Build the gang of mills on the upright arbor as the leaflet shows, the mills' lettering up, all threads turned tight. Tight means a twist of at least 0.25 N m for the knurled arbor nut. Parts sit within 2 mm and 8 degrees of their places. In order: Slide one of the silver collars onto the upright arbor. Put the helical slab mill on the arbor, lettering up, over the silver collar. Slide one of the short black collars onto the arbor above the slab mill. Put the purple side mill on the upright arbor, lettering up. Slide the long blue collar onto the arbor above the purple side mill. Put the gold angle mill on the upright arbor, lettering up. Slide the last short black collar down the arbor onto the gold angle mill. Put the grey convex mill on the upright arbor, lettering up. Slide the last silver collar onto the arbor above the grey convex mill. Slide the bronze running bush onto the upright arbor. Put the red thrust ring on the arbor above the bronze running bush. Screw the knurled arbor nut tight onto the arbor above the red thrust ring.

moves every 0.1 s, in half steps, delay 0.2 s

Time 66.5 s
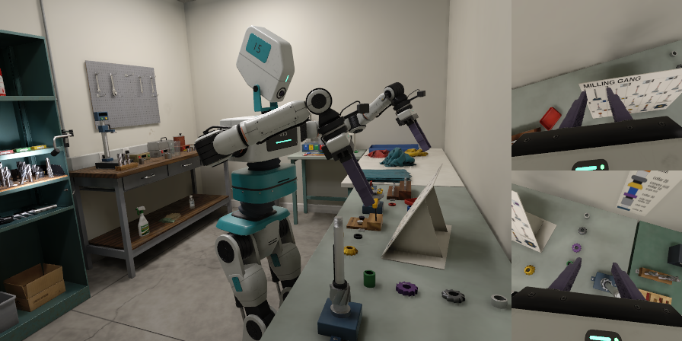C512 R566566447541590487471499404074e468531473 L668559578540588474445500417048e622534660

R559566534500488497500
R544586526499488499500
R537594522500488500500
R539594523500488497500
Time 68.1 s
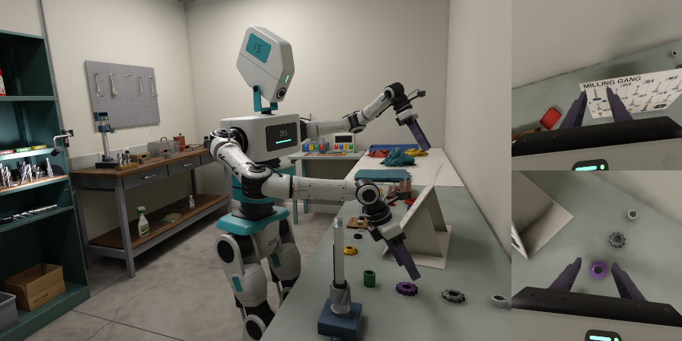C512 R599628468545589499499500400074e495558481 L668559578540588474444500417048e622534660

hold
hold
R500498497
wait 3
R496522496
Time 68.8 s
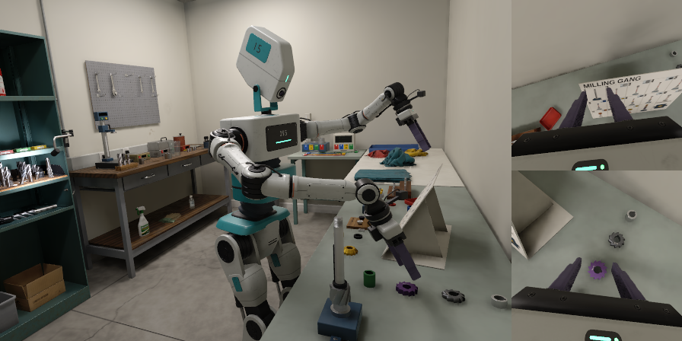C512 R599627467545589499499500400074e495558481 L668559578540588474444500417048e622534660

R491542492
R491546492
R496538493
R499532499
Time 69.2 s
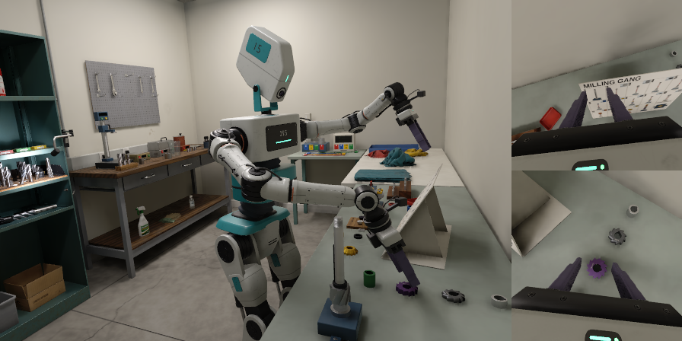C512 R598633466545589499499500400074e495560482 L668560578540588474444500417048e622534660

R500528500
R500518500
hold
hold
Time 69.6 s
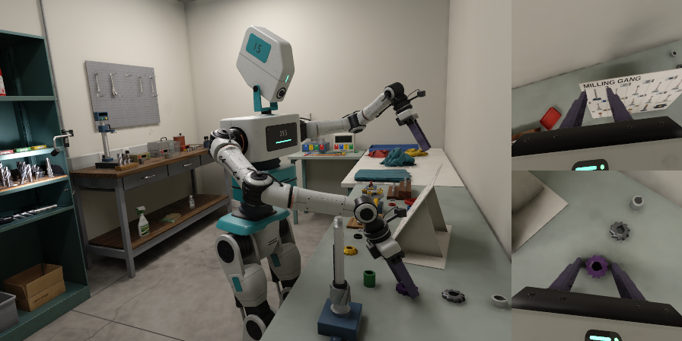C512 R598640466545589499499500400074e496564483 L668559578540588474444500417048e622534660

hold
R500500500501500499460
R500500500501500499460
R500500500500500500460
hold
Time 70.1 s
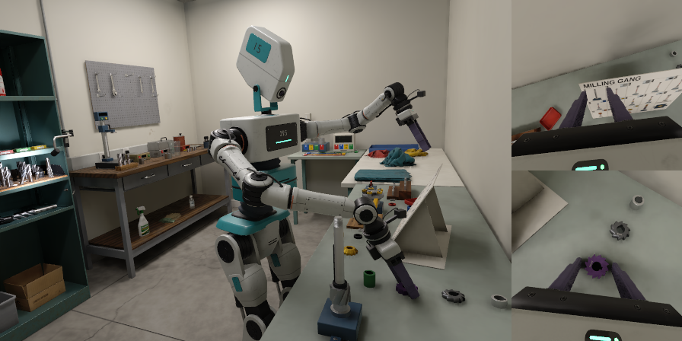C512 R598640466546589500499500400074e496564483 L668560578540588474444500417048e622534660

R500500500500500500460
R500500500500500500490
R500486500500500500490
R497462500500502500490
R489438495499512499500
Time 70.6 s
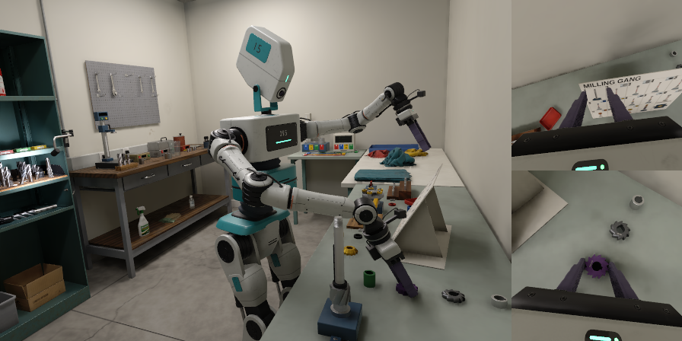C512 R598640466546589500499500400057e496564483 L668559578540588474444500417048e622534660

R470424488500530500500
R453422482500546500500e451452470
R446424481500552500500e451458475
R443426481501554501500e459466482
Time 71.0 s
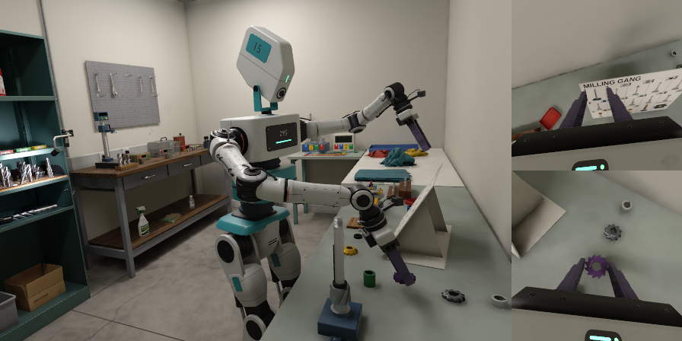C512 R594629464545589494488500401057e490559479 L668560578539588474444500417048e622534660

R442426480503556500500e464464485
R443424478501556499500e474468489
R442424480500556500500e480468492
R440424481501554501500
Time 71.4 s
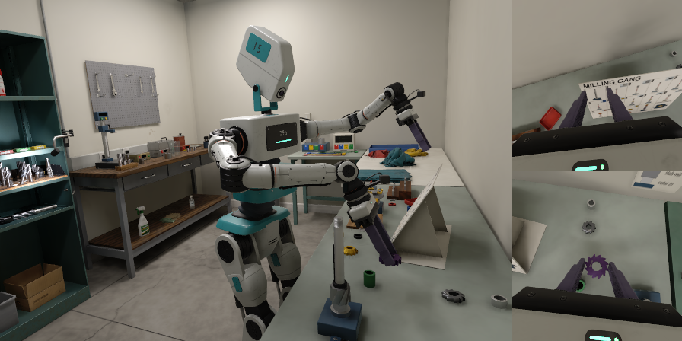C512 R582612460539589477449500414057e480550475 L668560578539588474444500417048e622534660

R440426481501554501500
R442426483501556501500
R440424484500556500500
R437424484500556500500
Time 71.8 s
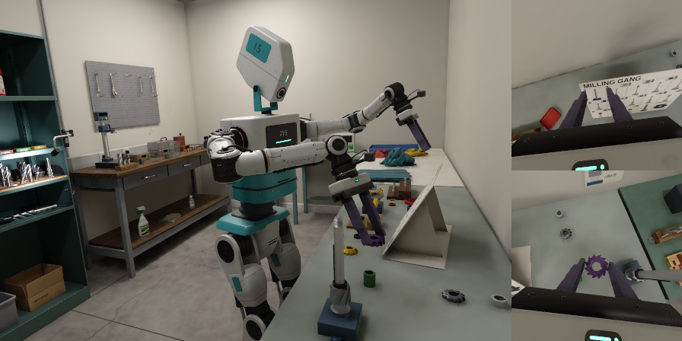C512 R569596456527589463419500442057e476543473 L668560578539588474444500417048e622534660

R437424484501556501500
R440426487501554501500e507460501
R445430488501552501500e503446503
R452440490501544501500e500438506
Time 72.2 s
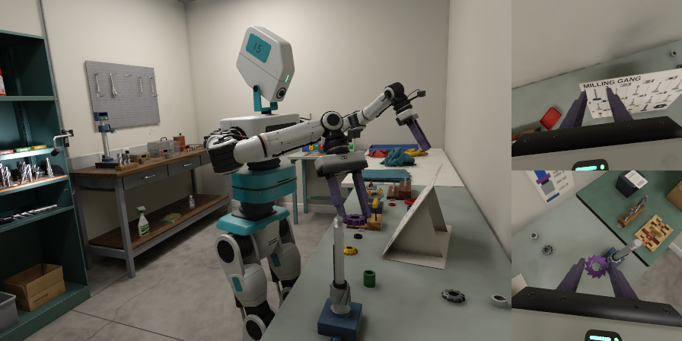C512 R555579452510589455402501480057e476536473 L668559578540588474444500417048e622534660

R463454492500534503500e497454506
R476470496499522501500e499470504
R490488499e500484503
hold
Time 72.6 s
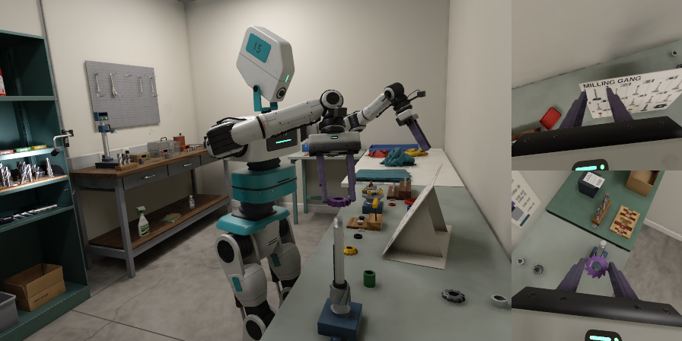C512 R545567450494589455401500513057e476525474 L668560578539588474444500417048e622534660

hold
hold
hold
hold
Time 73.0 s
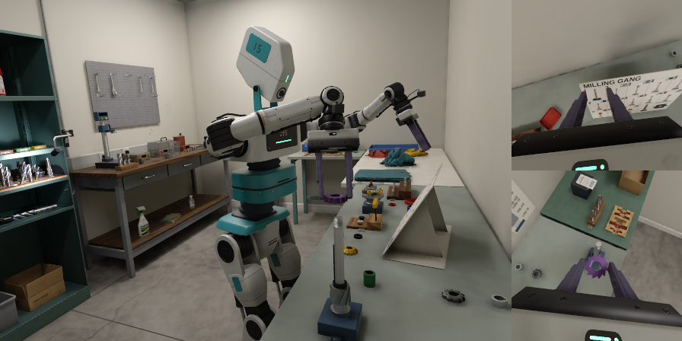C512 R544565450492589455402500517057e476523474 L668559578540588474444500417048e622534660

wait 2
R497502477e492494500
R492504453e486488500
R489502439500502500500e486492500
R489502439e490502499
R492510451e493506499
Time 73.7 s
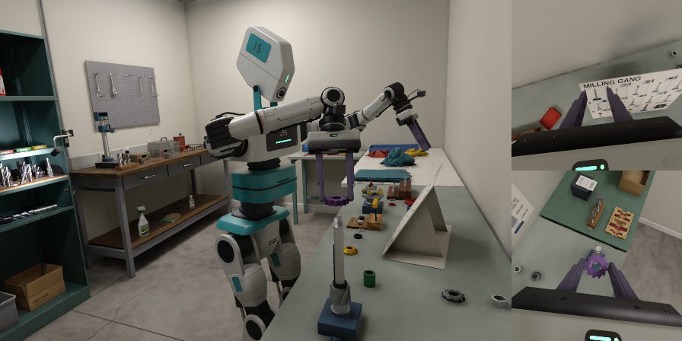C512 R543566445492589455402500517057e475522474 L668559578539588474444500417048e622534660

R495518468
R497524486
R499528496
R500530500
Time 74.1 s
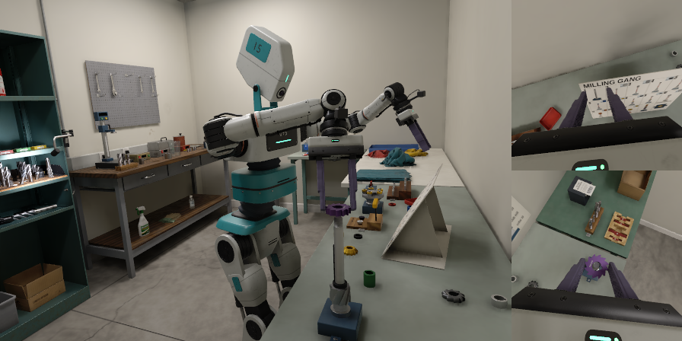C512 R541568434492589456402500518057e474523474 L668560578540588474444500417048e622534660

R500532500
R500538500
R501544501
R501550501
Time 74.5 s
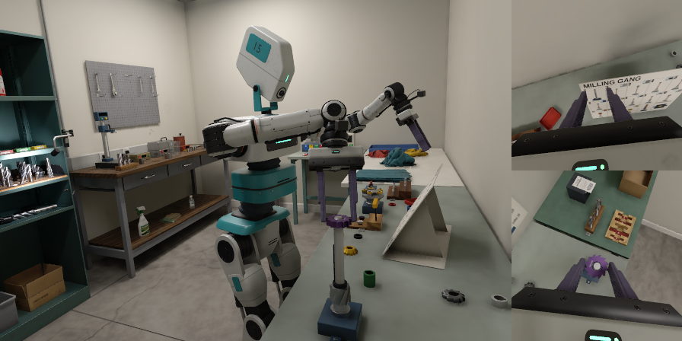C512 R541575433491589455402500518057e473526474 L668560578539588474444500417048e622534660

R500548500
R500542500
R500536500
R500544500
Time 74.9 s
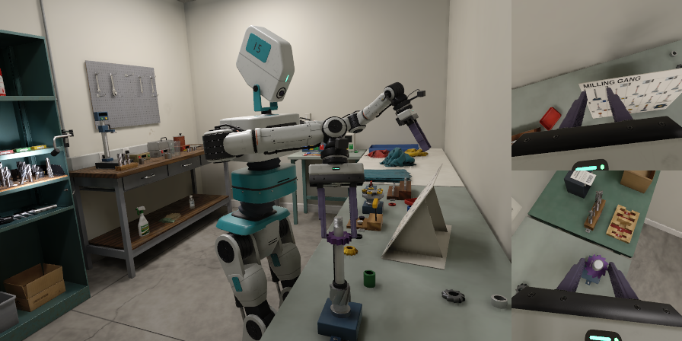C512 R541586433492589455402500518057e472530473 L668559578540588474444500417048e622534660

R500558500
R500566500
R501566501
R501554501
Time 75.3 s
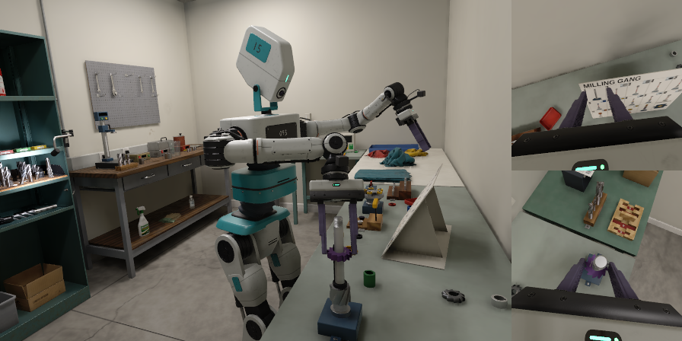C512 R541597433491589455402500518057e472535473 L668559578540588474444500417048e622534660

R500540500
R500528500
R500518500
R501508501
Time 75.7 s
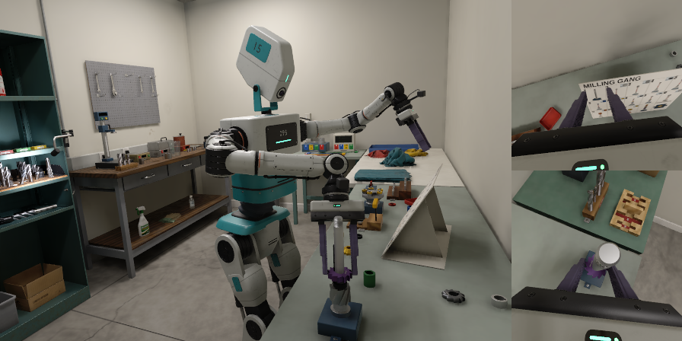C512 R541609433492589455402500518057e473540473 L668559578540588474444500417048e622534660

hold
hold
R500504500501500499515
hold
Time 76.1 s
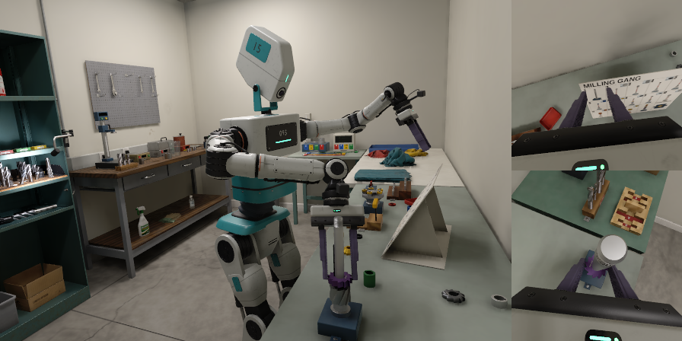C512 R541611433491589455402500518057e473541473 L668559578540588474444500417048e622534660

hold
hold
R500502500
hold
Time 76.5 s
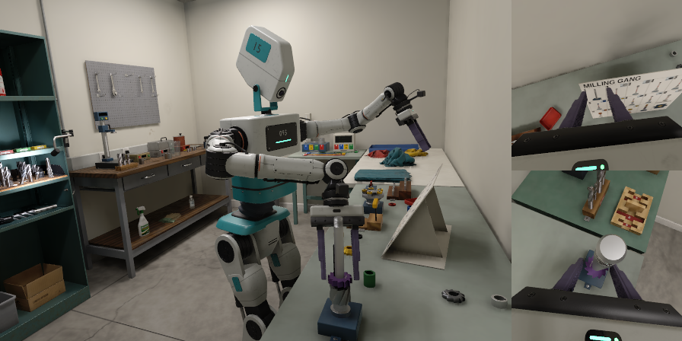C512 R541611433492589455402500518072e473541473 L668560579540588474444500417048e622534660

R500486500
R500462500
R499436501
R500414500
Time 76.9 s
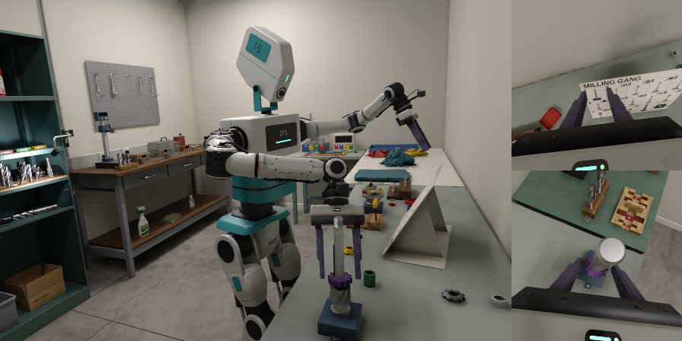C512 R541609433492589455402500518072e472540473 L668560578540588474444500417048e622534660

R500404500
R500400500
R500398500
R500398500
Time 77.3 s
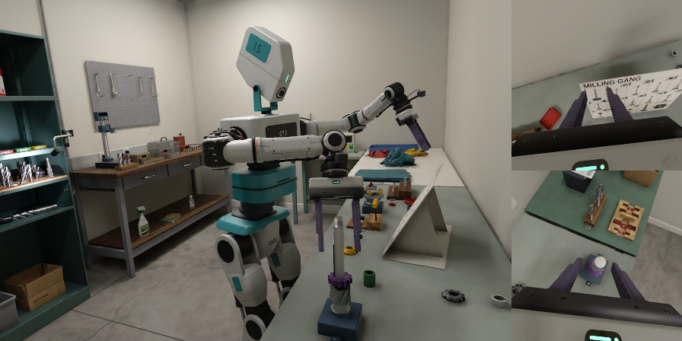C512 R541590433492589455402501518072e472534473 L668559578540588474444500417048e622534660

R518408501500492500478
R550424506501476501500
R579450510501464501500
R598478511500456500500
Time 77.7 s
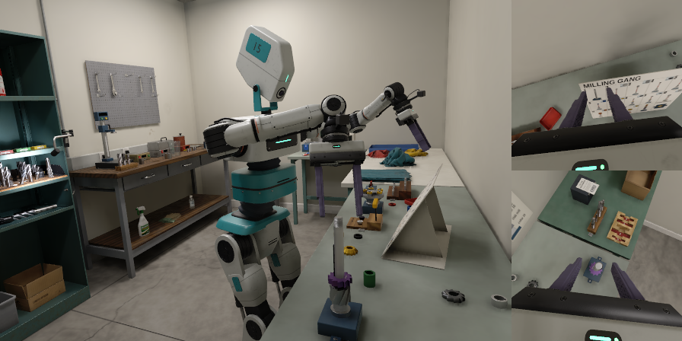C512 R544569434495589455401501513072e474526474 L668559578540588474444500417048e622534660

R603494511500454500500
R601500511501454499500
R586502511500460497500
R567500509499470499500
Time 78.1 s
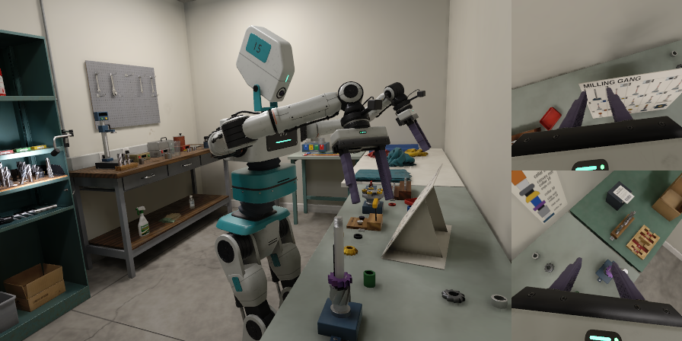C512 R565564436508590457402499481072e486522476 L668559578540588474445500417048e622534660

R540500505499482499500
R517500503
hold
hold
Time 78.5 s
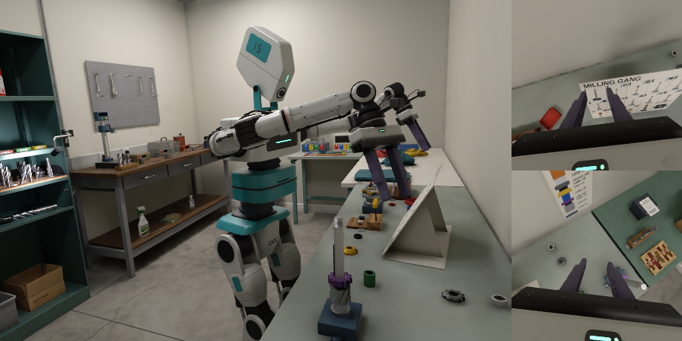C512 R577565438516590459407500462050e494522479 L668560578540588474444500417048e622534660

hold
B500500502
B500500507
B500500515
B500500524
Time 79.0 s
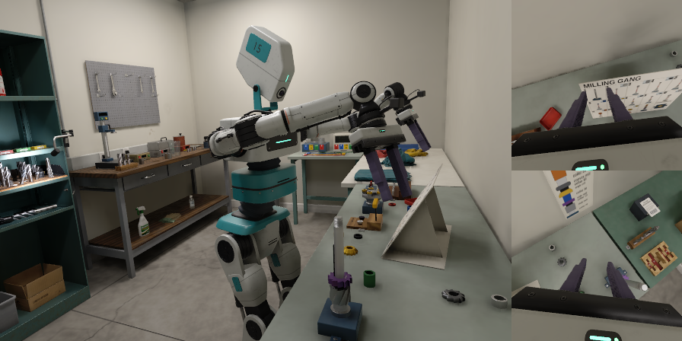C512 R578564438517590459408500462050e495523479 L668559579540588474445500417048e622534661

R501500501 L500500503 B500500532
B500500539
R501500501 B500500545
R501500502 L501500502 B500500552
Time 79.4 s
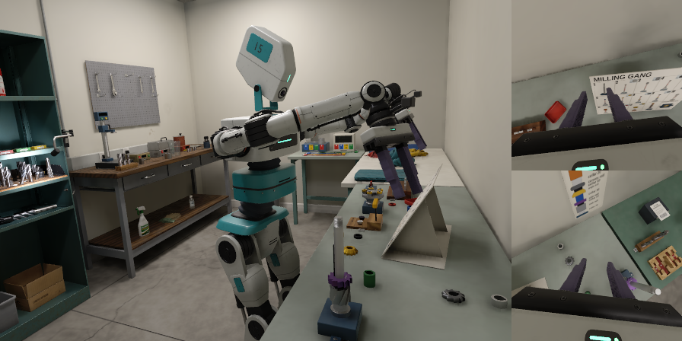C512 R589565444520590461410500456050e503523479 L670559591541588477450500413048e617534669

B500500558
R501500502500498500500 B500500564
B500500569
L498500501 B500500573
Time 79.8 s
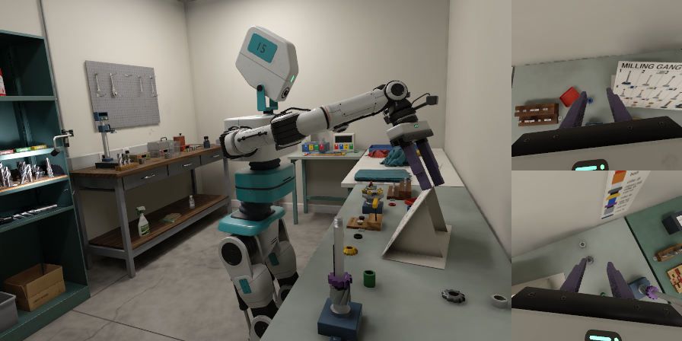C512 R613565460526590464418500442050e523523482 L670559618544588483465500406048e606534687

B500500576
R501498502 B500500578
L501500502 B500500580
B500500582
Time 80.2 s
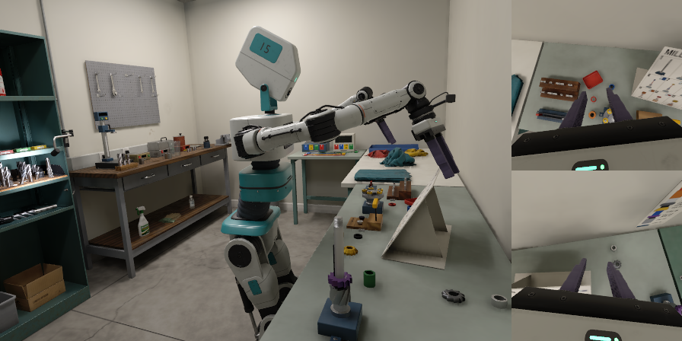C512 R642565489533590471434500425050e549523490 L662559656547588494486500401048e584534709

R500500500 B500500582
B500500581
B500500579
B500500577
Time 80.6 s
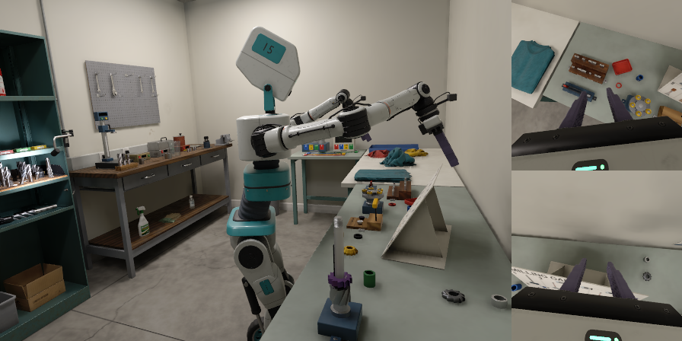C512 R666565529539590480454500411050e576523507 L644560695547588505511500401048e555534728

B500500574
L500500498 B500500571
B500500566
B500500561
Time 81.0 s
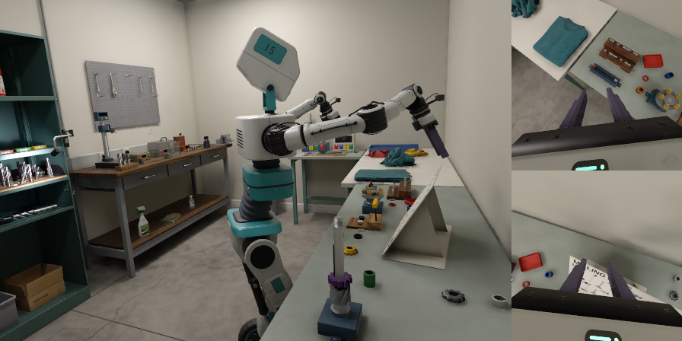C512 R678565571543590490477500403050e596523528 L618560727545588516534500406048e524534738

R500500498 B500500555
B500500549
B500500542
R501500498 L503500499 B500500535
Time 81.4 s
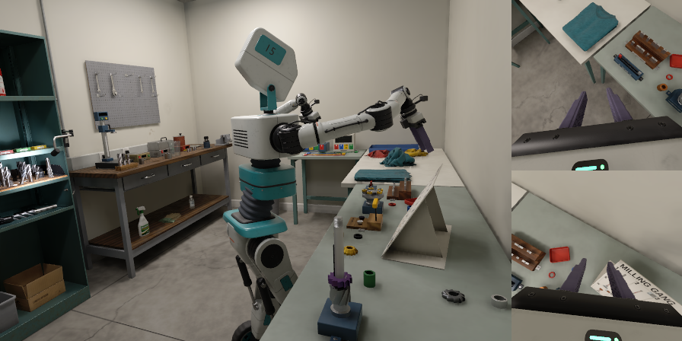C512 R681565606544590498496500400050e609523548 L592560748541588524552500414048e498534740

B500500527
R501500498 B500500519
R499500497 B500500511
R500500496500502500500 L503500499
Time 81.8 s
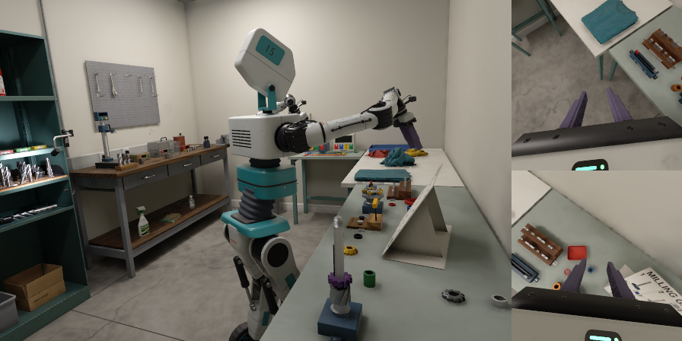C512 R680565626544590503507500400050e614523561 L576560757538588529561500421048e483534740

hold
L501500498
hold
hold
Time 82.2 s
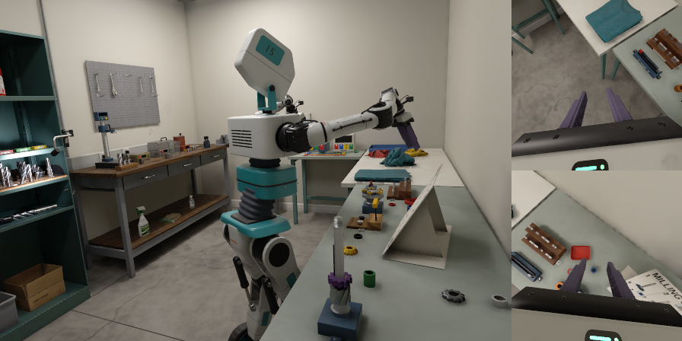C512 R679565629544590503508500400050e615523563 L573560759537588530562500422048e481534739

hold
hold
R500522500
R500548500
R501572498
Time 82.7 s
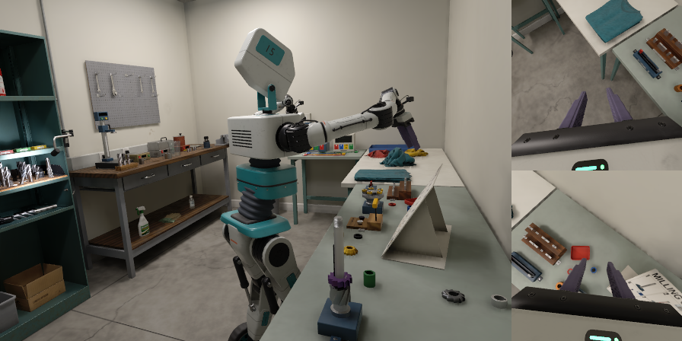C512 R679565629544590503508500400050e615523563 L573560759537588530562500422048e481534739

R500584500
R498592499
R499594497
R498596499
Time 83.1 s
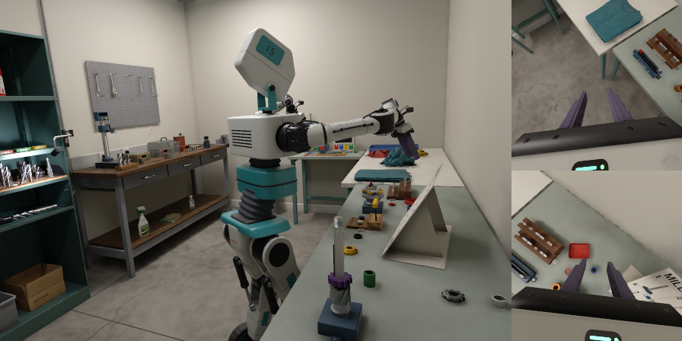C512 R679579629544590503508500400050e616529561 L573560759537588530562500422048e481534739

R500594500
R498594499
R498594499
R501590498
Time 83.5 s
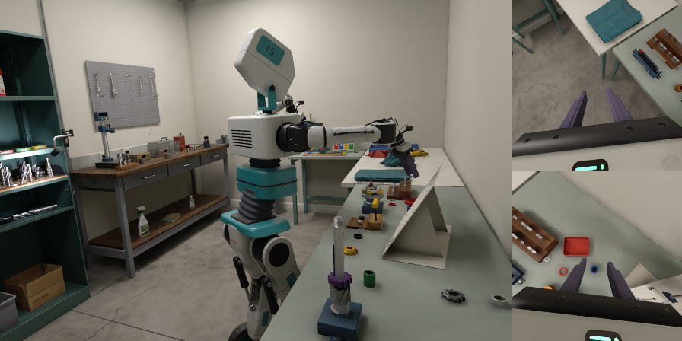C512 R679600629544590503508500400050e616539559 L573560759537588530562500422048e481534739

R501580498
R498564499
R499546502
R500522500
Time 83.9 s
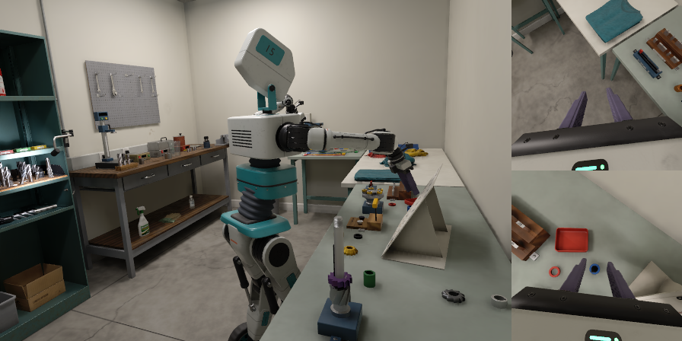C512 R679619628544590503508500400050e616548560 L573560759537588530562500422048e481534739

R500506500
hold
hold
R500516500
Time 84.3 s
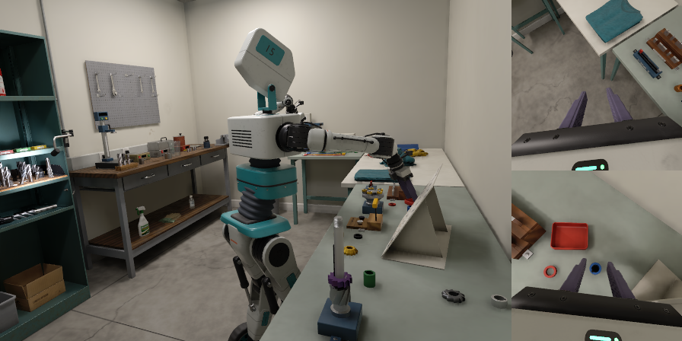C512 R679626629544590504508500400050e615551561 L573560759537588530562500422048e481534739

R498532499
R498536499
R499528502
R499526502
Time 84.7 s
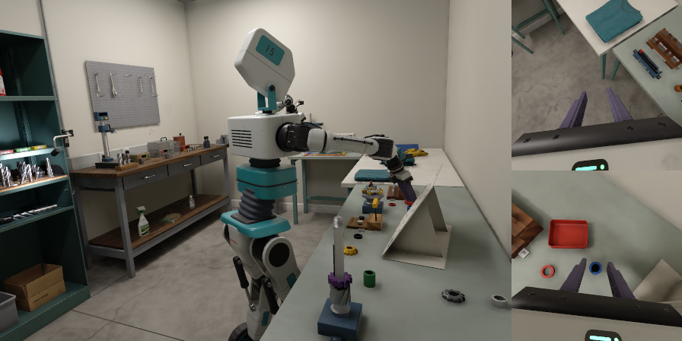C512 R679630628544590503508500400050e615552561 L573560759537588530562500422048e481534739

R500526500
R501526498
R501522498
R500514500
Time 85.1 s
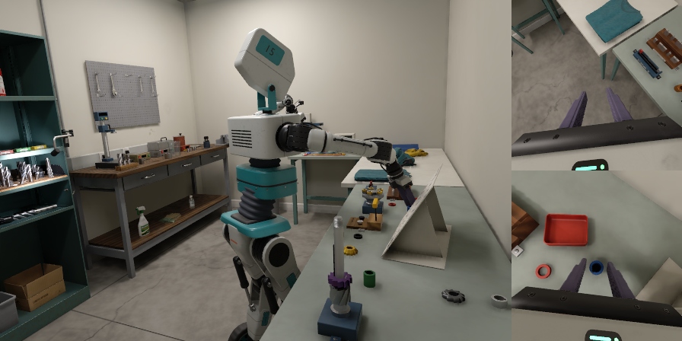C512 R679636629544590503508500400050e614555563 L573560759537588530562500422048e481534739

hold
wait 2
R500498500500500500460
R500498500500500500460
R500500500500500500460
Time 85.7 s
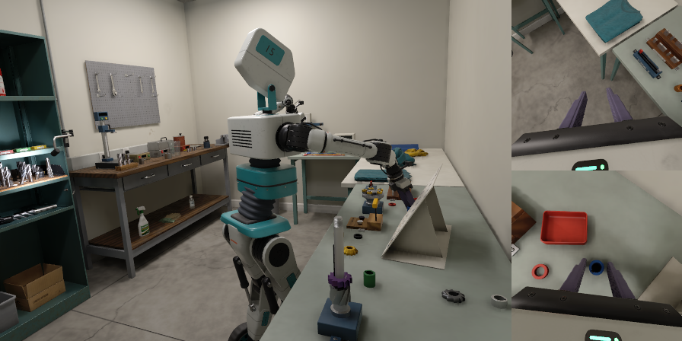C512 R679639629544590504508500400050e613557563 L573560759537588530562500422048e481534739

hold
R500500500500500500464
hold
R500488500
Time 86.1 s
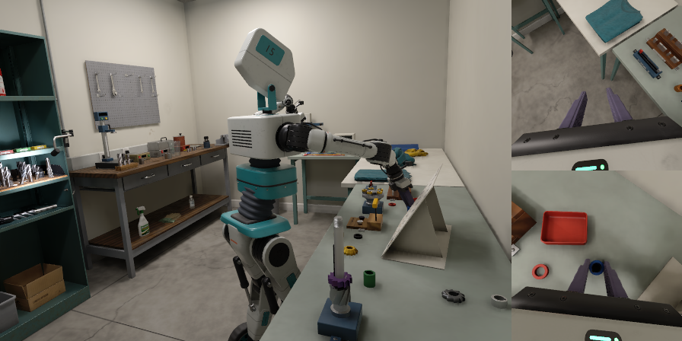C512 R679638629544590504508500400034e614557563 L573560759537588530562500422048e481534739

R498464499
R498436495500496500500e510462476
R496416485500488500500
R493406479500480500500
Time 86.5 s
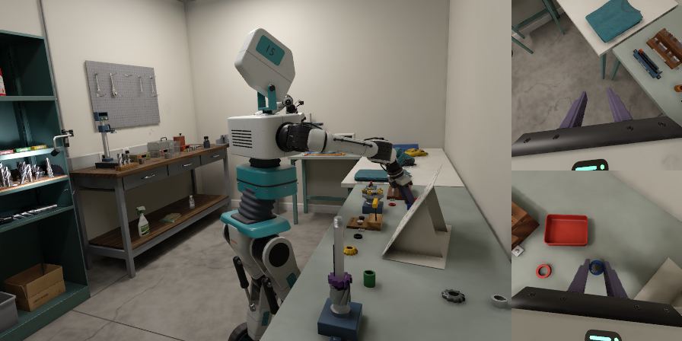C512 R679633628544590504508500400033e614555562 L573560759537588530562500422048e481534739

R491404473499476502500
R491404473499474502500
R493402474500474500500
R491402473500474500500
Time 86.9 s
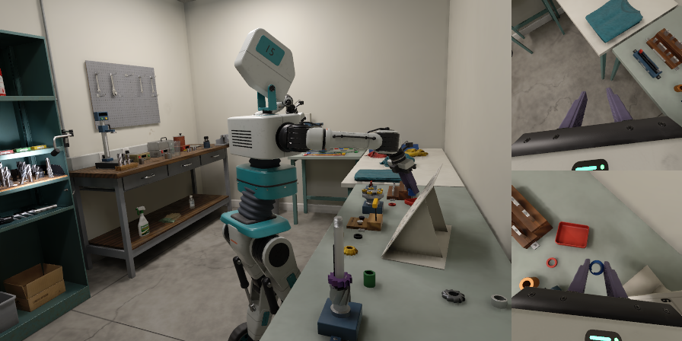C512 R677613623543590510524500403033e616545551 L573560759537588530562500422048e481534739

R491404473499474502500
R491404473499474502500
R491404473500474500500
R491404473500476500500
